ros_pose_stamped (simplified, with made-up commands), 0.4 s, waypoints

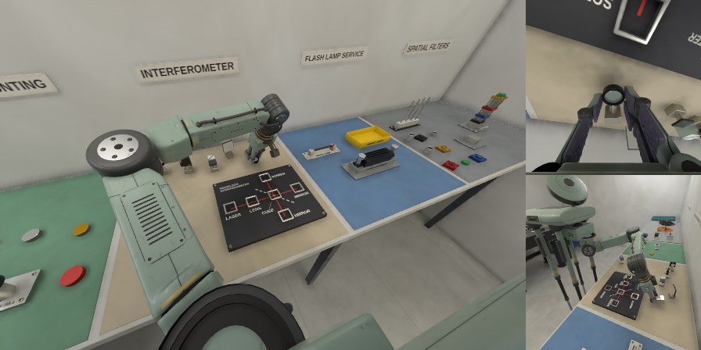R 764 -193 47, 38 13 -91, -31 95 1, 35. Base. Camera 232 -29 492, 67 -25 -70, -35 -94 0
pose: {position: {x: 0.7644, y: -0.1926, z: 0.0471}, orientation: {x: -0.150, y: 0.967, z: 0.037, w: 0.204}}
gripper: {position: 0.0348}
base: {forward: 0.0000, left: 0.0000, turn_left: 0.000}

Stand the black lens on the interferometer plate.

pose: {position: {x: 0.7642, y: -0.1927, z: 0.0605}, orientation: {x: -0.150, y: 0.967, z: 0.037, w: 0.204}}
gripper: {position: 0.0000}
base: {forward: 0.0001, left: -0.0001, turn_left: 0.000}
